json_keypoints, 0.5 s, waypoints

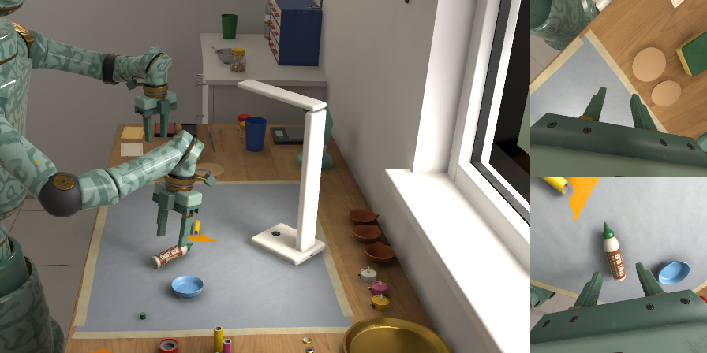R 538 -280 69, -13 -12 -98, 71 -70 -1, 60. L 488 150 151, -1 1 -100, 77 64 0, 44. Camera 561 -1708 880, 12 90 -42, 99 -11 5
{"right": {"points": [553.3, -265.4, 186.7, 509.6, -251.8, 68.9, 566.0, -307.9, 68.4]}, "left": {"points": [489.6, 149.0, 271.2, 512.8, 170.5, 151.2, 464.2, 129.6, 151.3]}}

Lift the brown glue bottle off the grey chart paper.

{"right": {"points": [551.8, -262.6, 163.8, 514.5, -253.7, 45.8, 558.5, -298.8, 45.3]}, "left": {"points": [489.7, 149.0, 271.1, 512.9, 170.5, 151.0, 464.2, 129.5, 151.2]}}
